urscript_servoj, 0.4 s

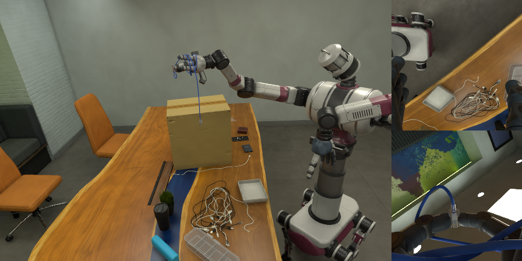R joints 105 36 126 57 30 52 145, 786 -439 1637, 97 -26 0, 23 88 42, 7, tips 0 -15 129, 23 97 134, 0 9 131, -23 96 135. L joints 134 25 53 102 127 71 58, 480 120 1222, 0 0 -100, 100 0 0, 126, tips 0 76 145, 23 -74 147, 0 -74 147, -23 -74 147. Torso joints 351. Camera 1423 537 1915, -53 -71 -46, -77 63 -8
servoj([1.8265, 0.6344, 2.1918, 0.9959, 0.5278, 0.9137, 2.5337]) # right
rq_move(241) # right
set_thumb([0.000, -0.015, 0.129]) # right
set_index([0.023, 0.097, 0.134]) # right
set_middle([0.000, 0.009, 0.131]) # right
set_ring([-0.023, 0.096, 0.135]) # right
servoj([2.3301, 0.4386, 0.9263, 1.7855, 2.2107, 1.2318, 1.0081]) # left
rq_move(0) # left
set_thumb([0.000, 0.076, 0.145]) # left
set_index([0.023, -0.074, 0.147]) # left
set_middle([0.000, -0.074, 0.147]) # left
set_ring([-0.023, -0.074, 0.147]) # left
set_torso([0.351])

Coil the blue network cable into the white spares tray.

servoj([1.7922, 0.6843, 2.1958, 1.1002, 0.5666, 1.0139, 2.5694]) # right
rq_move(255) # right
set_thumb([0.000, -0.011, 0.127]) # right
set_middle([0.000, 0.002, 0.127]) # right
set_ring([-0.023, 0.097, 0.134]) # right
